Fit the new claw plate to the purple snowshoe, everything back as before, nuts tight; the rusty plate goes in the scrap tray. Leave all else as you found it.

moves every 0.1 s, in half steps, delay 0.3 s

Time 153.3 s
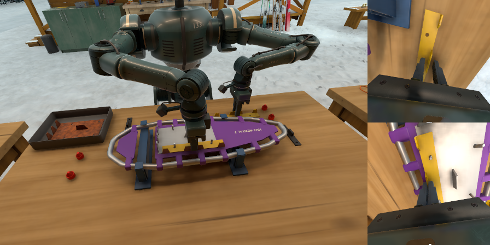C540 R502606343500600500490500599002e438547383 L552625410500600500489500599021e621564441

hold
hold
R500486500
R500470500
R500456500
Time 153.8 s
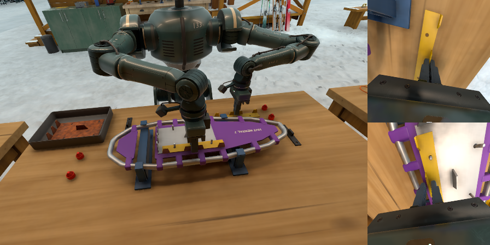C540 R502606343500600501490500599014e438548383 L552625410500600500489500599002e621564441

R496448505499498502510 L500498500
R475454519499488502500 L500484500
R451466537500476500500 L497466497
R427482552501460498500 L485440489
R412496564500448500500 L467422479
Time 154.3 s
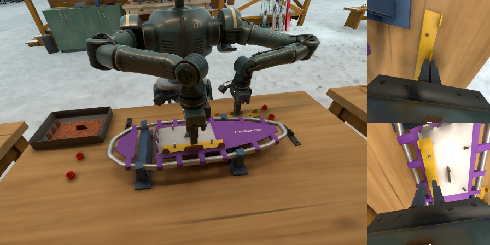C540 R501596344500600500488500599023e438543383 L552624410500600500489500599002e621564441

R407506569500442500500 L445424463
R407512569502440501500 L426434449
R407518567502442501500 L416448442
R407522569502442501500 L409460437e414476407
R409526569502440501500e406512558 L405470436
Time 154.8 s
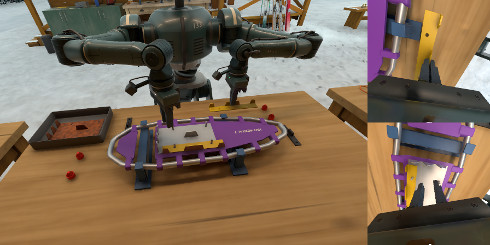C540 R479593360500600499446501584024e412541388 L543606403500600500489500599002e615559431

R409530568500440500500 L405478436
R411534568500440500500 L405486436
R412540566502442501500 L407496437
R417544562502444501500 L420504443
R423550557500446500500 L436512457
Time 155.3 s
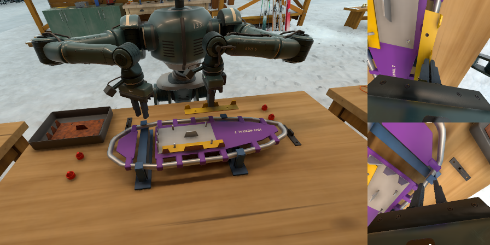C540 R454600379500600499409501542024e385545403 L517597386500600501489499599002e591553407

R439552546500454500500 L460516473
R458550533500466500500 L480518483
R478538516499482502500 L494512492
R492526506
R497514503
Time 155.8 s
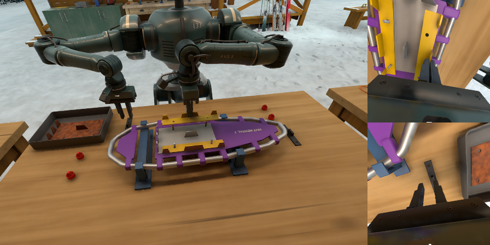C540 R435612394501600500400501498024e367552426 L500598375500600500489500599002e571553398

R500504500500500500500
hold
L500500500
hold
R500504500 L497504501499500502500
